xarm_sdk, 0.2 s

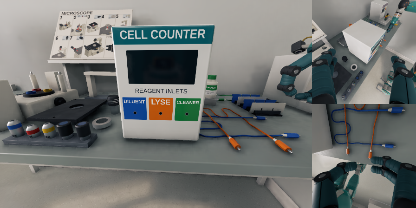R 453 -301 122, 3 30 -95, 10 -95 -30, 29, tips 0 -24 130, 12 22 131, -12 22 131. L 410 219 381, 46 -67 -58, -82 -57 0, 126, tips 0 75 145, 12 -74 147, -12 -74 147. Base. Camera 192 4 197, 94 5 -33, 5 -100 0
right.set_servo_cartesian([453.4, -301.4, 122.0, -162.8, -3.2, 4.7])
right.set_gripper_position(193)
right.move_thumb(0.0, -23.6, 129.5)
right.move_index(11.5, 22.2, 130.7)
right.move_middle(-11.5, 22.2, 130.7)
left.set_servo_cartesian([410.4, 219.4, 380.8, -179.8, -54.4, -55.6])
left.set_gripper_position(850)
left.move_thumb(0.0, 75.1, 145.4)
left.move_index(11.5, -74.1, 146.5)
left.move_middle(-11.5, -74.1, 146.5)
base.move(0.0, 0.0, 0.0)

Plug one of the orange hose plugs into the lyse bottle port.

right.set_servo_cartesian([454.6, -308.9, 87.8, -168.9, 1.0, -0.9])
right.set_gripper_position(194)
right.move_thumb(0.0, -24.4, 129.4)
right.move_index(11.5, 22.4, 130.8)
right.move_middle(-11.5, 22.4, 130.8)
left.set_servo_cartesian([410.7, 219.5, 380.7, -179.9, -54.4, -55.5])
base.move(-0.1, -0.3, 0.0)
